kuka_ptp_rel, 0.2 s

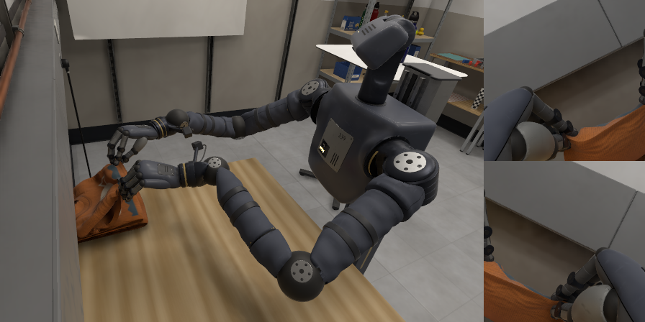R joints 46 31 -35 92 41 -32 19, 713 -112 139, 57 45 -69, 68 21 70, 0, tips 15 38 126, 22 51 126, 5 53 127, -12 47 122, -27 49 109. L joints 62 20 -68 98 -12 -69 83, 685 10 140, 71 -16 -68, -70 -11 -71, 0, tips 11 -49 123, 23 -56 127, 2 -50 126, -12 -47 122, -28 -49 109. Torso joints 551. Base. Camera 617 632 637, -28 -78 -55, -96 27 11

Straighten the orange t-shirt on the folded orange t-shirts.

R: PTP_REL {A1 5.67, A2 -0.92, A3 -1.12, A4 -2.65, A5 3.38, A6 -6.32, A7 0.19}
L: PTP_REL {A1 3.14, A2 -0.79, A3 2.77, A4 -1.72, A5 7.97, A6 -0.99, A7 -3.91}
L: SET_index({index_x 0.3, index_y 1.1, index_z -0.4})
